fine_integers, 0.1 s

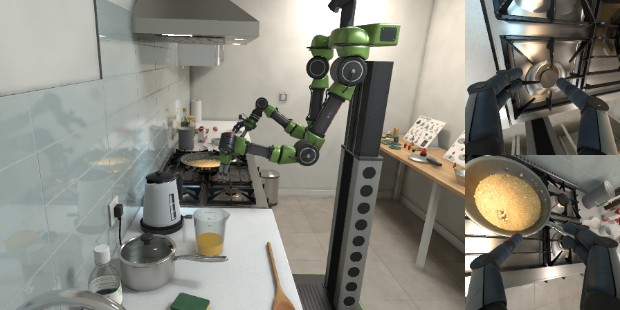R 508 -332 242, 65 -34 -67, 5 -87 49, 64, tips 0 -41 146, 12 40 147, -12 40 147. L 581 72 134, 11 -27 -96, -10 -96 26, 54, tips 0 31 146, 12 -39 147, -12 -40 147. Base. Camera 579 1575 685, -3 -96 -29, -100 2 3
50835,-33166,24166,24996,3114,9136,6418,0,-4132,14579,1152,3997,14684,-1151,3996,14685,58073,7200,13373,28611,-1258,1789,5366,0,3121,14581,1152,-3883,14668,-1151,-4026,14693,0,0,0

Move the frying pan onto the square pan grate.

50778,-33271,24206,24817,3311,8931,4844,0,-3258,14576,1151,3297,14684,-1152,3296,14685,58610,6834,13841,28474,-1437,2049,3947,0,2621,14581,1151,-2683,14668,-1152,-2826,14693,-2,-2,0
